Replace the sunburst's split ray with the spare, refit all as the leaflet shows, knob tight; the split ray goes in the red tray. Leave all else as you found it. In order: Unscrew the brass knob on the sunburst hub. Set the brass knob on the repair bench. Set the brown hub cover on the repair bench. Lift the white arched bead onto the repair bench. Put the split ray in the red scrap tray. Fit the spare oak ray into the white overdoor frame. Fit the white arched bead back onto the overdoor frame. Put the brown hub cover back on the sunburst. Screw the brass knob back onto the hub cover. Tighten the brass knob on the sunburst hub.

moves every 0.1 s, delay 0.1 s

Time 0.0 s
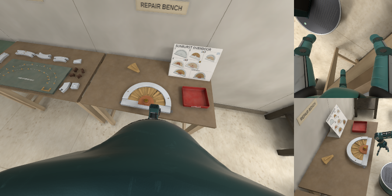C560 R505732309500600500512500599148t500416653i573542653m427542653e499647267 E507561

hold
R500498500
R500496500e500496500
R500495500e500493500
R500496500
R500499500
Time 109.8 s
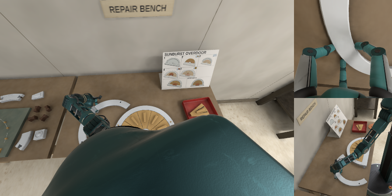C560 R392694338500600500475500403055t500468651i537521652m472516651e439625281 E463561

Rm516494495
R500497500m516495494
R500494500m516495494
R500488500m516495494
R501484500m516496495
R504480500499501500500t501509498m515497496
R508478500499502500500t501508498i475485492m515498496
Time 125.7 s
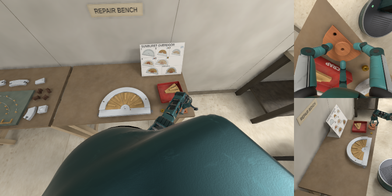C560 R565712343500600500405500468063t500461653i534520653m466520652e514634285 E463561

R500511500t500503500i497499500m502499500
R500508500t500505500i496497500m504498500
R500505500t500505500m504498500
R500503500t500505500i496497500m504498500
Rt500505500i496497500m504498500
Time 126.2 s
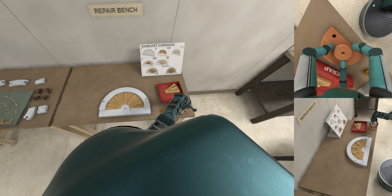C560 R565716343500600500405500468054t500466653i531518653m469518652e515633287 E463561

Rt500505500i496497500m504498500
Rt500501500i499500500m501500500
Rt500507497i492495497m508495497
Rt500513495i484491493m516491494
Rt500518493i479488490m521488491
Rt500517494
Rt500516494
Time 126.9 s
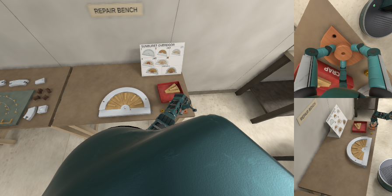C560 R566716343500600500405500468046t500470652i527516652m472516652e515633287 E463561

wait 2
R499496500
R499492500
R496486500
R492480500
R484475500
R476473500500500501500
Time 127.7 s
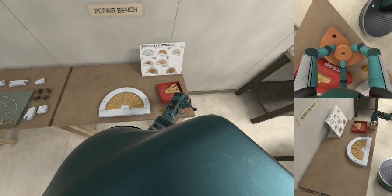C560 R563709343501600500405501468046t500470652i527516652m472516652e510637283 E463561

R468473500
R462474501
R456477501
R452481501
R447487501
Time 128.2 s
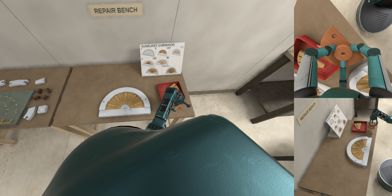C560 R546697344500600501405500468046t500470652i527516652m472516652e502641278 E463561

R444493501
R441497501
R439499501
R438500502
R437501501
